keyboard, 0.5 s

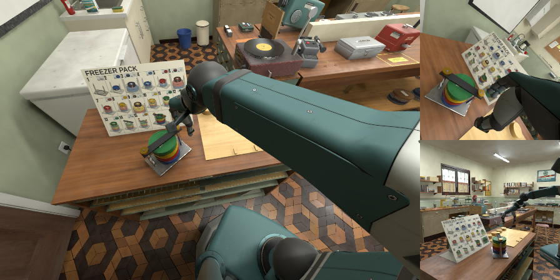R -85 366 306, -1 100 0, -60 -1 80, 60, tips 15 9 124, 21 84 125, 4 84 125. Base. Head 30 56. Camera 1421, 0 83 56, 100 0 0

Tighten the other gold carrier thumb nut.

> d1 r1 s1 x1
